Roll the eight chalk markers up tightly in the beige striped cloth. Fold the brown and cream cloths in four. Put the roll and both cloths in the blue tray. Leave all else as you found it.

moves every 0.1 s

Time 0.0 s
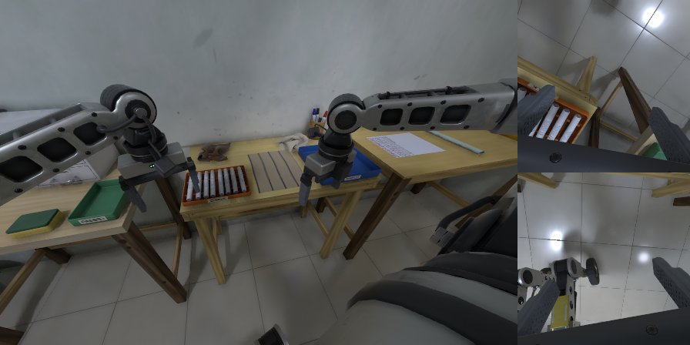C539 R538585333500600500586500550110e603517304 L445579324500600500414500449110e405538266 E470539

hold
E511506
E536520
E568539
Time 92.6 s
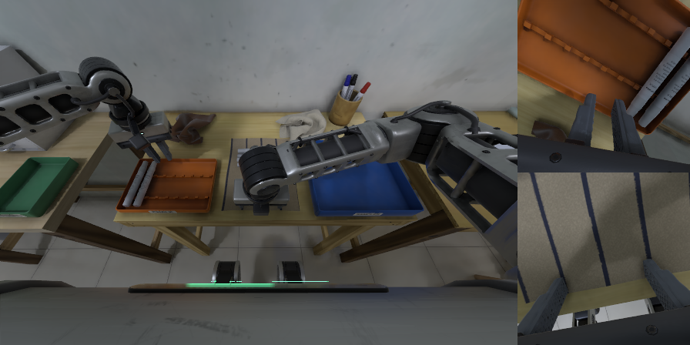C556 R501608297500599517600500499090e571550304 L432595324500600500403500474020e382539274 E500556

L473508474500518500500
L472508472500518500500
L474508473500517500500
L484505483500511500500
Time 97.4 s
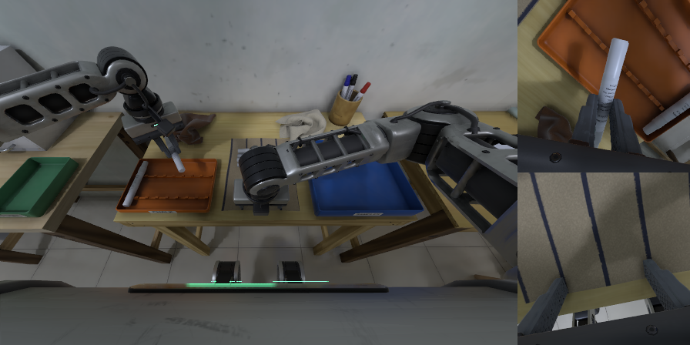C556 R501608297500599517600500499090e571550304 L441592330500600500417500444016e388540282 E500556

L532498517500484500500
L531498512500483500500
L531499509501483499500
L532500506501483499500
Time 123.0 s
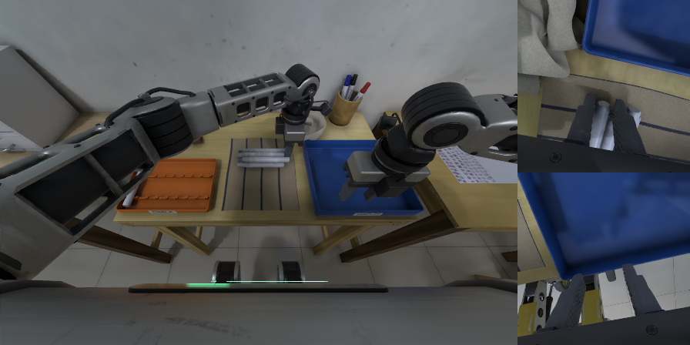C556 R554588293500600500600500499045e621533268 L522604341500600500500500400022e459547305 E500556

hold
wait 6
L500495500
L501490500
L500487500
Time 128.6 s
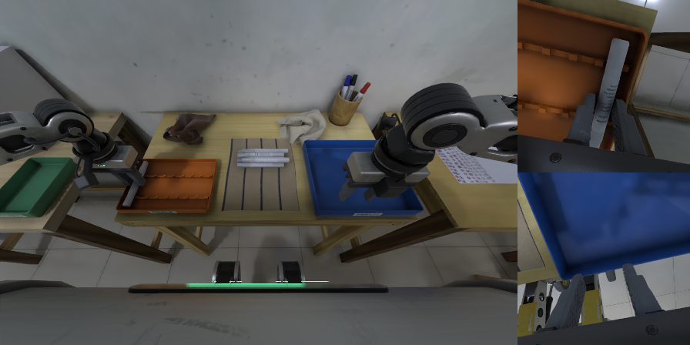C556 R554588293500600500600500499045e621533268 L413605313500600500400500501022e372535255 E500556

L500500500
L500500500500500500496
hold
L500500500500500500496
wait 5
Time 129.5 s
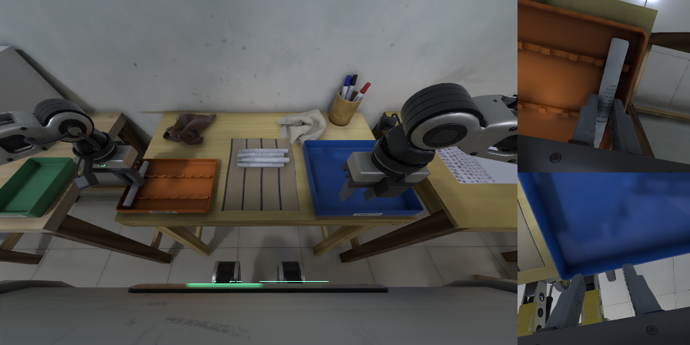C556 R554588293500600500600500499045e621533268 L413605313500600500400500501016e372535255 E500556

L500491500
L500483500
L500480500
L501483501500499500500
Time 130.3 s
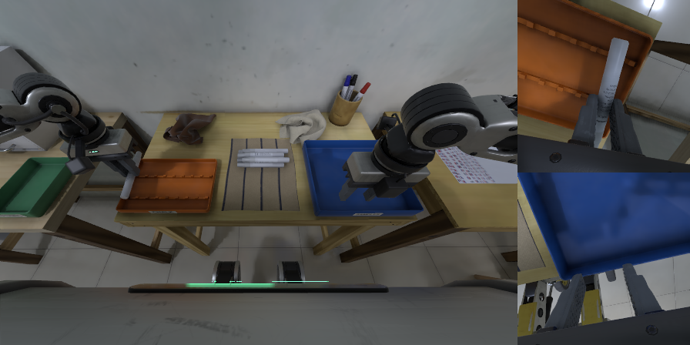C556 R554588293500600500600500499045e621533268 L416594314500600500401500484016e373534257 E500556

L528491509500482500500
L532492511500483500500
L536493513500483500500e515505532
L539493513500483500500
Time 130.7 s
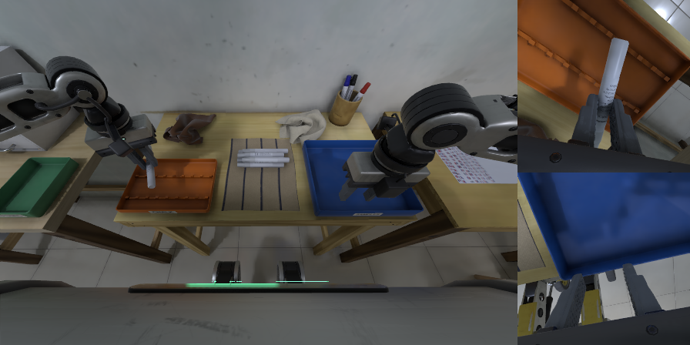C556 R554588293500600500600500499045e621533268 L430591318500600500409500459016e378537268 E500556

L540494513500482499500
L540496512500482499500
L539497512500483500500
L538498511500483500500
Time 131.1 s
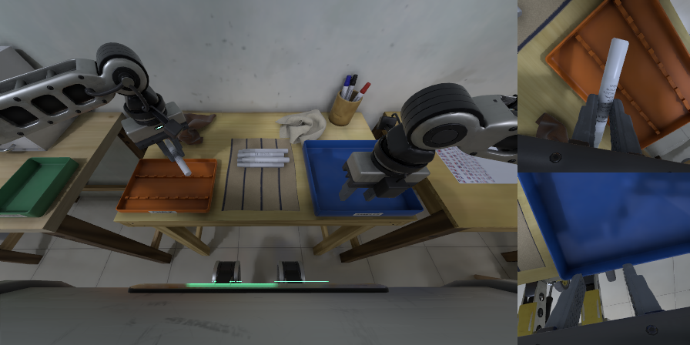C556 R554588293500600500600500499045e621533268 L447589324500600500422500437016e388540283 E500556

L537500510500482500500
L537501510501481500500
L539502510501481500500
L540503510500481499500
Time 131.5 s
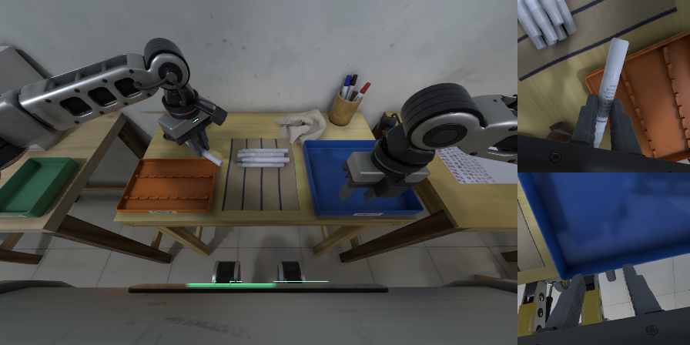C556 R554588293500600500600500499045e621533268 L463589328500600500443500418016e401543294 E500556

L541504510500481499500
L541504509500481500500
L540505508501481500500
L537506508501480500500
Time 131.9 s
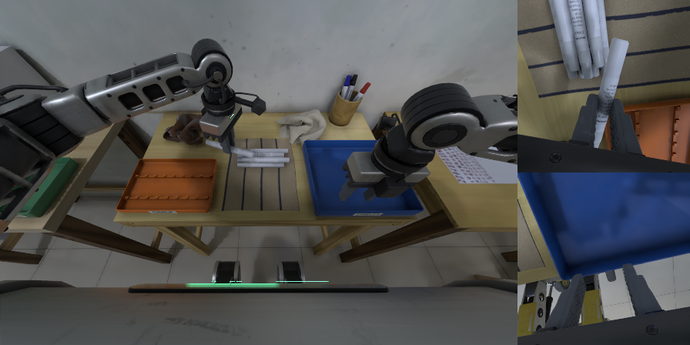C556 R554588293500600500600500499045e621533268 L479591332500600500465499406016e416545302 E500556

L534506506500481499500
L531506504500482499500
L527508503500487500500
L523509502501492500500
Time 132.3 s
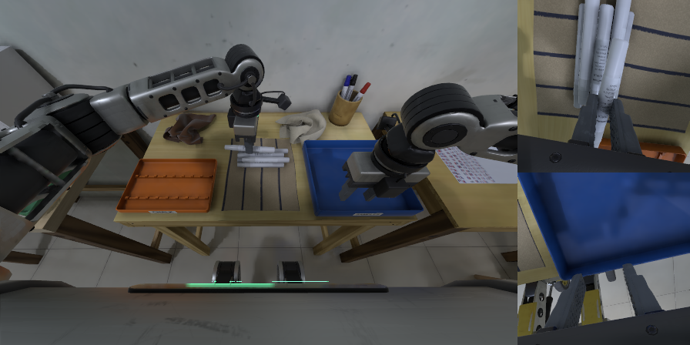C556 R554588293500600500600500499045e621533268 L494594334500600500493500400016e429547305 E500556

L520511501501495500500
L517511500500496500500
L510507500
hold
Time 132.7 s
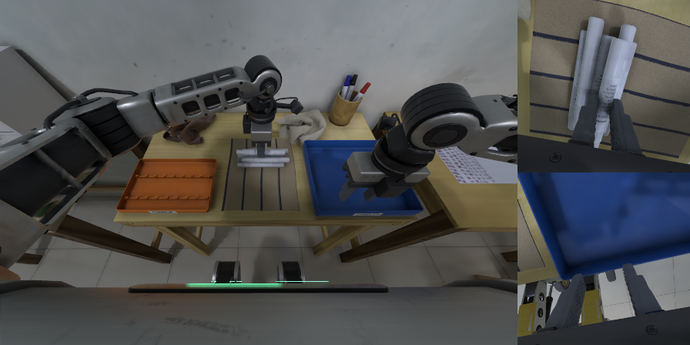C556 R553588293500600500600500499045e621533268 L501598334500600500499500400016e435548306 E500556

hold
L500502500
L500505500
L500505500
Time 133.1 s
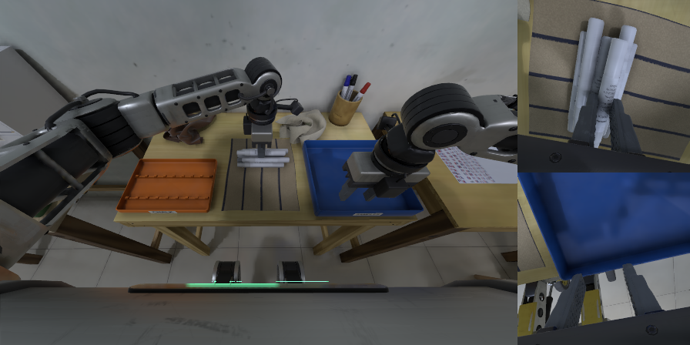C556 R554588293500600500600500499045e621533268 L501599334500600500499500400016e435549305 E500556

L500504500
L500503500
L500502500
L500501500
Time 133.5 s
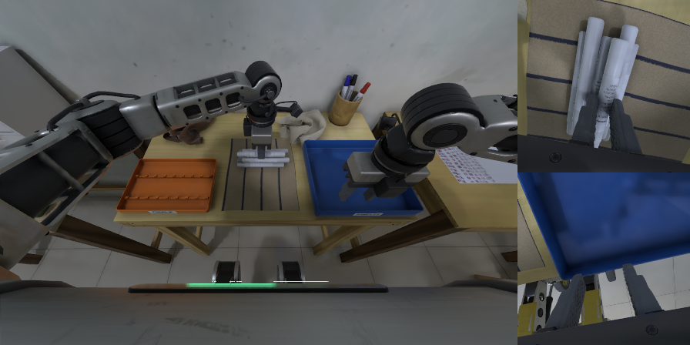C556 R554588293500600500600500499045e621533268 L501600334500600500499500400016e435549305 E500556

L500501500
L500501500
L500501500
hold
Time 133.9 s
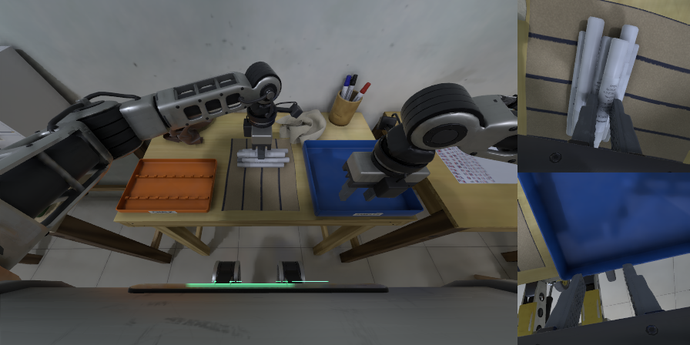C556 R554588293500600500600500499045e621533268 L501601334500600500499500400016e435550305 E500556

hold
hold
hold
hold
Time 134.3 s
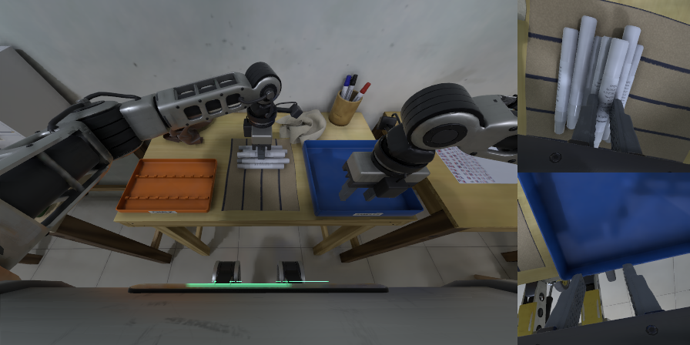C556 R554588293500600500600500499045e621533268 L501601334500600500499500400016e435550305 E500556

hold
hold
L500500500500500500514
L500500500500500500505
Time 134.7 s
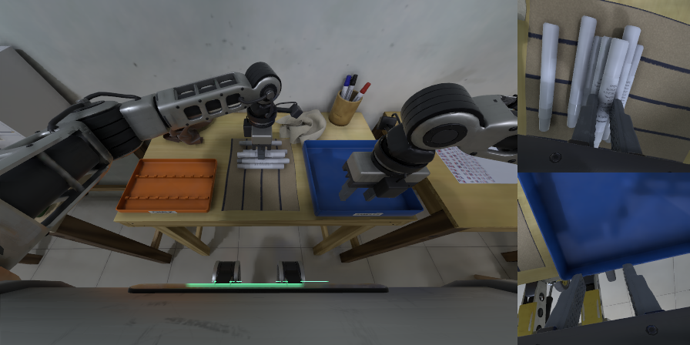C556 R554588293500600500600500499045e621533268 L501601334500600500499500400016e435550305 E500556

hold
hold
hold
hold
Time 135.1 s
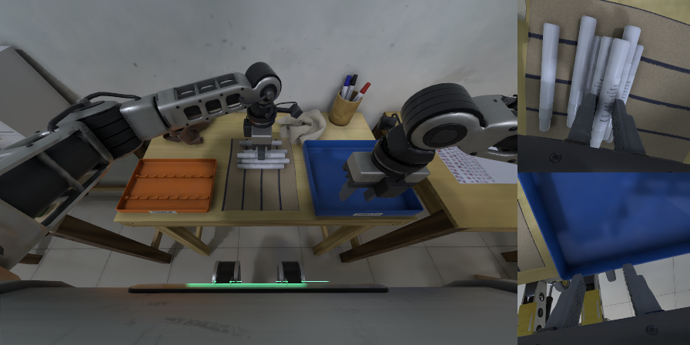C556 R554588293500600500600500499045e621533268 L501601334500600500499500400021e435550305 E500556

hold
hold
hold
hold
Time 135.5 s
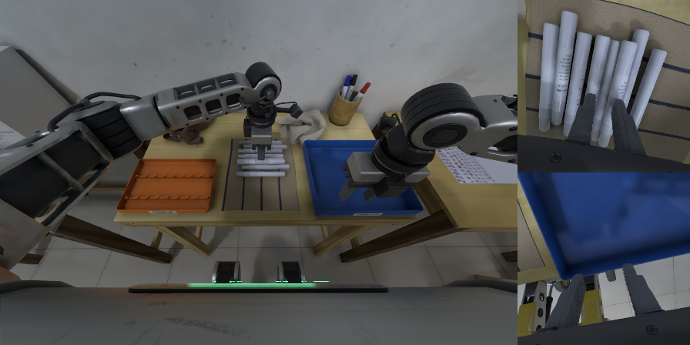C556 R554588293500600500600500499045e621533268 L501601334500600500499500400021e435550305 E500556

hold
hold
hold
hold
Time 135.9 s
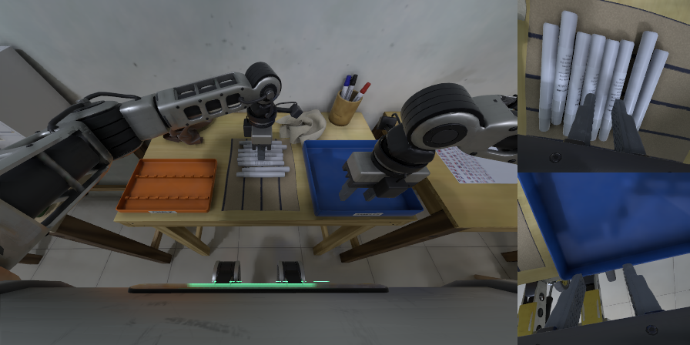C556 R554588293500600500600500499045e621533268 L501601334500600500499500400021e435550305 E500556

hold
R483503501500500500481
R466505501
R461507501e473509540
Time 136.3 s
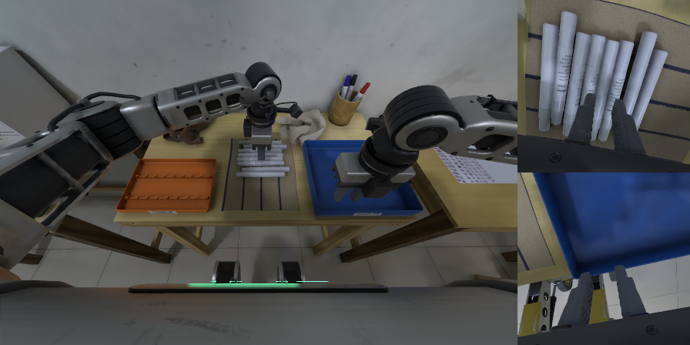C556 R546590294500600500600500499026e616535276 L501601335500600500499500400021e435550305 E500556

R466509501
R471510501 L500500500
R474511501
R478513501
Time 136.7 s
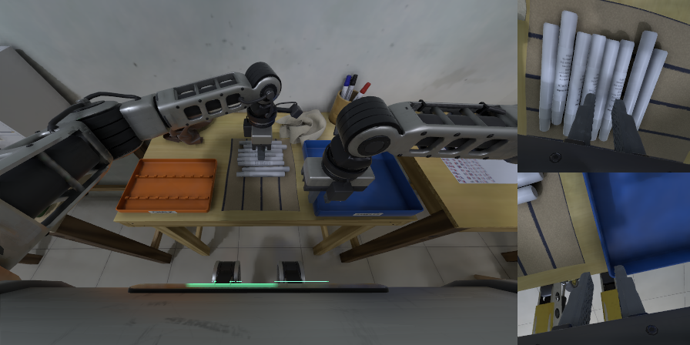C556 R535593294501600500600499499026e605540288 L501601334500600500499500400021e435550305 E500556

R481514500
R484516500
R486518500
R489520501
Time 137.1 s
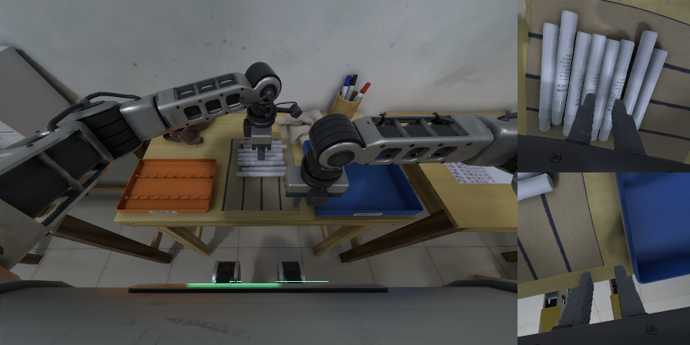C556 R526601294500600500600500499026e598545293 L501601334500600500499500400021e435550305 E500556

R493520500
R496513500
hold
hold
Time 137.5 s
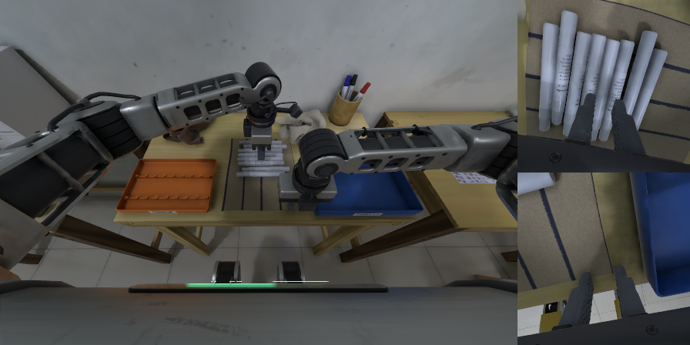C556 R524606294500600500600500499026e596548293 L501601334500600500499500400021e435550305 E500556

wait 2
R500503501
R500506501
R500507500
R500506500
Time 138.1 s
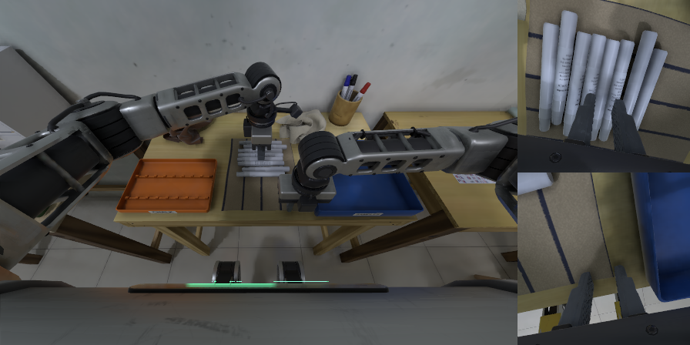C556 R524608294500600500600500499026e596549293 L501601334500600500499500400021e435550305 E500556

R500504500
R500503500
hold
R500503500
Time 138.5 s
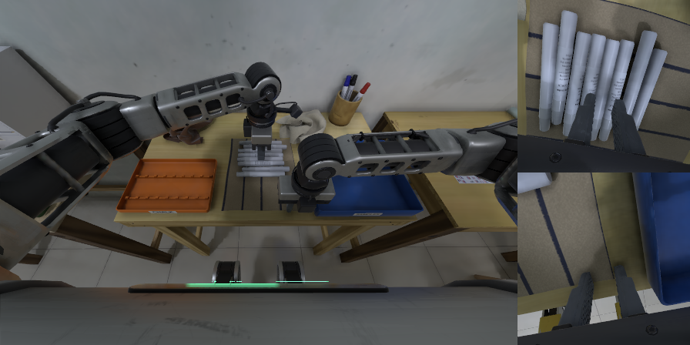C556 R524609294500600500600500499026e596549293 L501601335500600500499500400021e435550305 E500556

R500504500
hold
hold
hold
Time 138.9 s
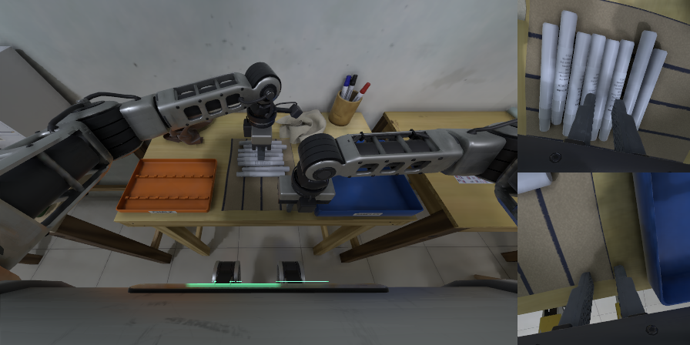C556 R524609295500600500600500499026e596549293 L501601335500600500499500400021e435550305 E500556

hold
hold
hold
hold
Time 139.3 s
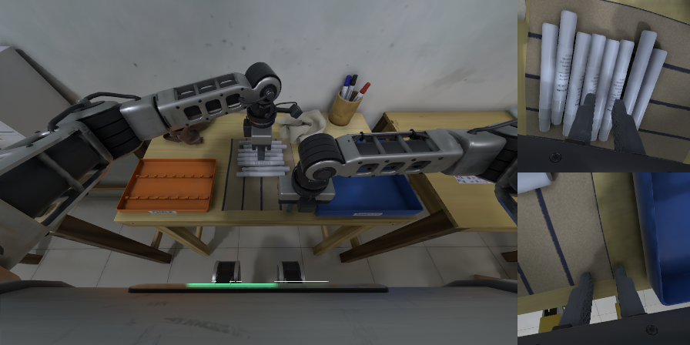C556 R524609294500600500600500499026e596549293 L501601334500600500499500400021e435550305 E500556

hold
hold
hold
hold
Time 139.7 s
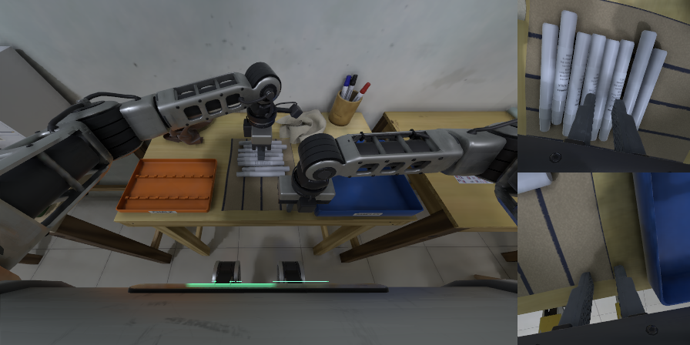C556 R524609294500600500600500499026e596549293 L501601335500600500499500400021e435550305 E500556

hold
hold
hold
hold
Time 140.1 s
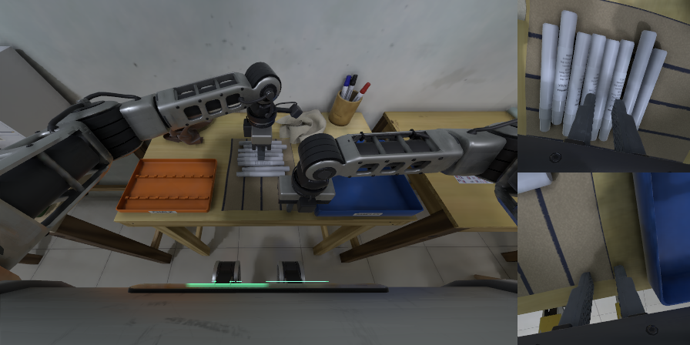C556 R524609294500600500600500499026e596549293 L501601335500600500499500400021e435550305 E500556

hold
hold
hold
hold
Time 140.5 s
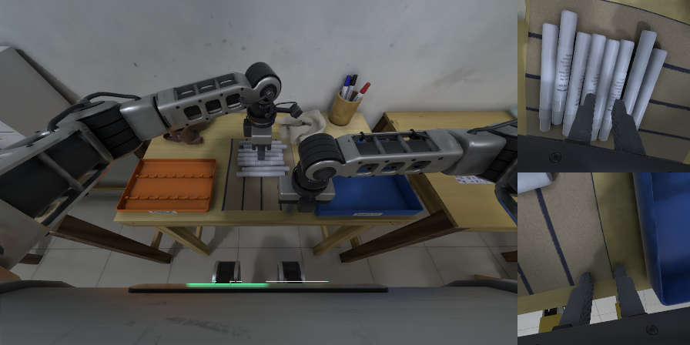C556 R524609294500600500600500499026e596549293 L501601335500600500499500400021e435550305 E500556

hold
hold
hold
hold
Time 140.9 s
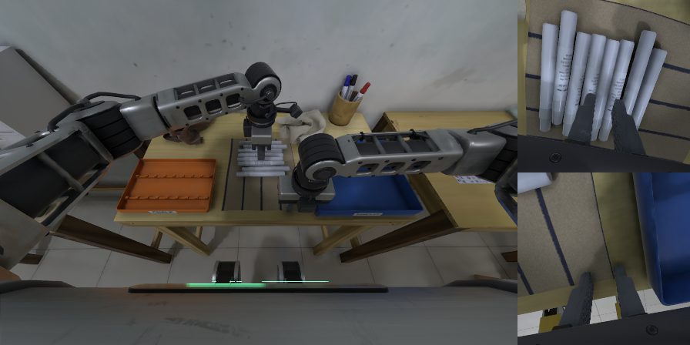C556 R524609294500600500600500499026e596549293 L501601335500600500499500400021e435550305 E500556

R501503500500500502500
R501502500500500504500
R500501500500500503500
R500501500
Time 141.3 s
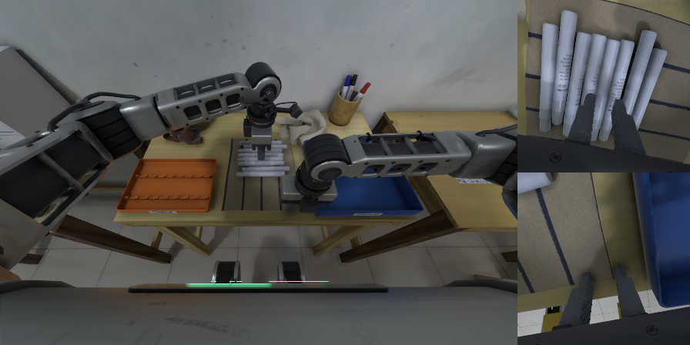C556 R524609294496600500600504499026e598549291 L501601334500600500499500400021e435550305 E500556

hold
hold
hold
hold
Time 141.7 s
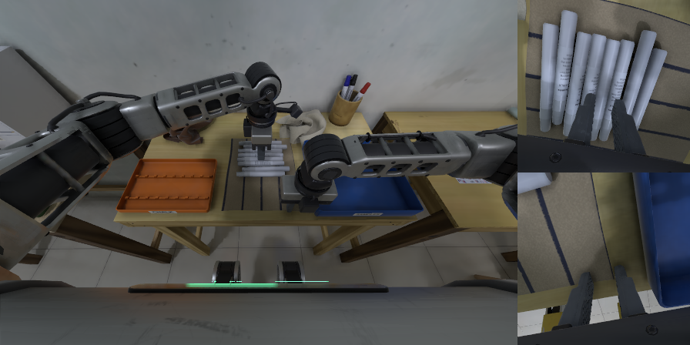C556 R524609294496600500600504499026e598549291 L501601334500600500499500400021e435550305 E500556

hold
hold
R500501500500500500497
R499501500
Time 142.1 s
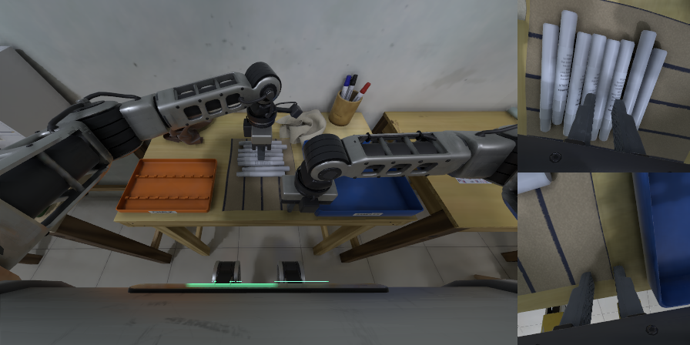C556 R524609294496600500600504499023e598549291 L501601334500600500499500400021e435550305 E500556

R498501500500500500497
hold
R498501500500500501497
hold
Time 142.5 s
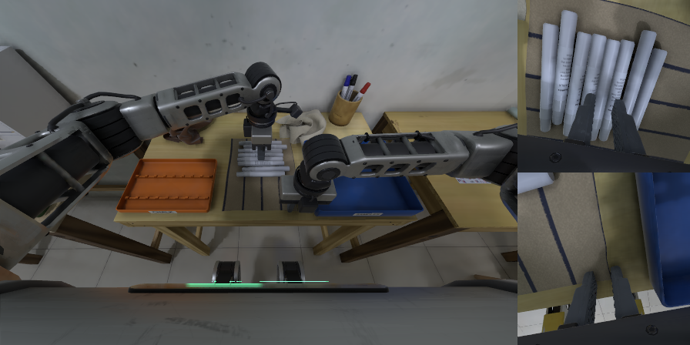C556 R523609294496600500600504499018e598550291 L501601334500600500499500400021e435550305 E500556

R498501500500500500497
hold
R498501500500500500497
hold
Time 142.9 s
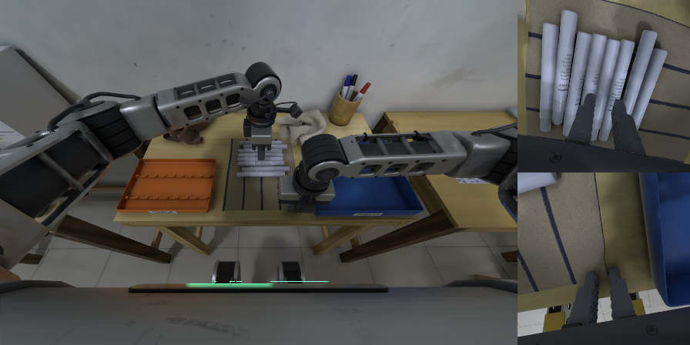C556 R523609294496600500600504499014e597550291 L501601334500600500499500400021e435550305 E500556

R499501500500500500497
R499501500
R499501500500500500497
hold
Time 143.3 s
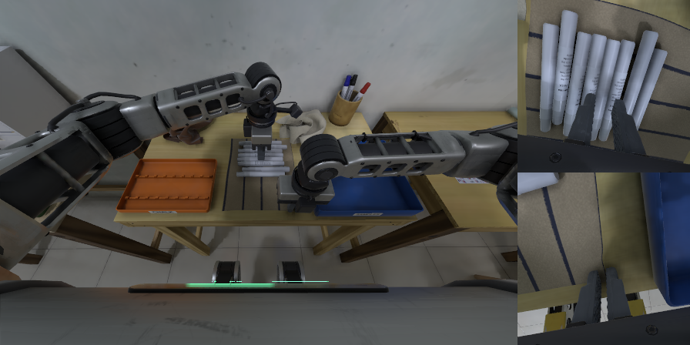C556 R522609294496600500600504499008e597550292 L501601334500600500499500400021e435550305 E500556

R500502500499500500497
hold
R500501500500500500500
hold
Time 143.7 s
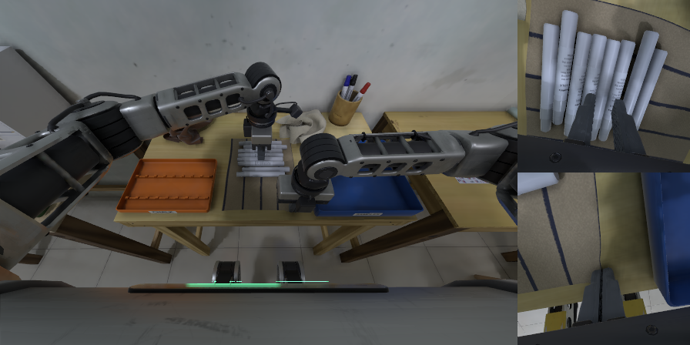C556 R522609294496600500600504499001e597550292 L501601334500600500499500400021e435550305 E500556

hold
hold
hold
hold
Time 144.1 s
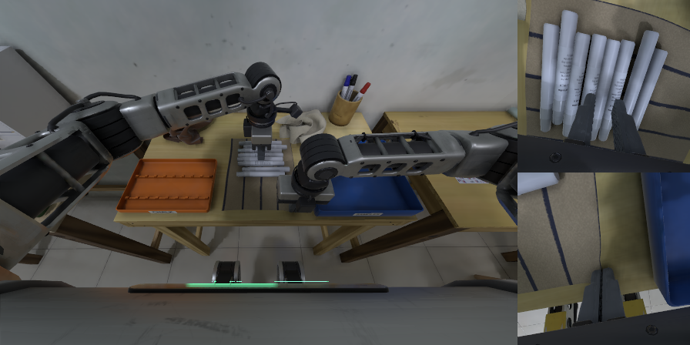C556 R522609294496600500600504499001e597550292 L501601334500600500499500400021e435550305 E500556

hold
hold
hold
hold
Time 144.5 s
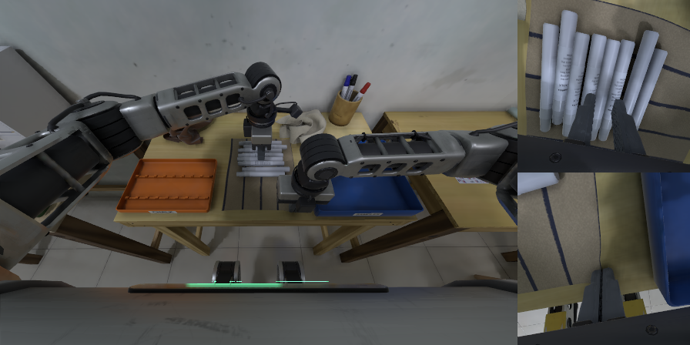C556 R522609294496600500600504499001e597550292 L501601334500600500499500400021e435550305 E500556

hold
hold
hold
hold
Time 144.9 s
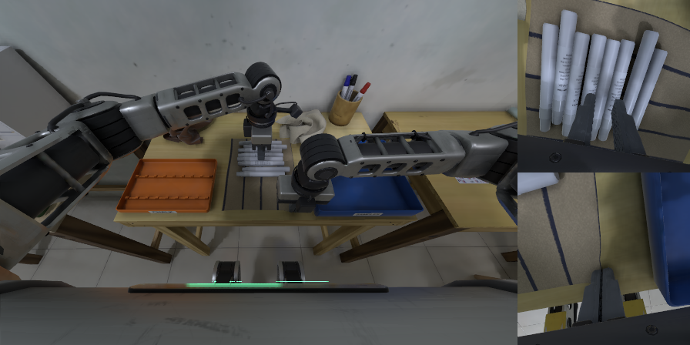C556 R522609294496600500600504499001e597550292 L501601334500600500499500400021e435550305 E500556

hold
hold
hold
hold
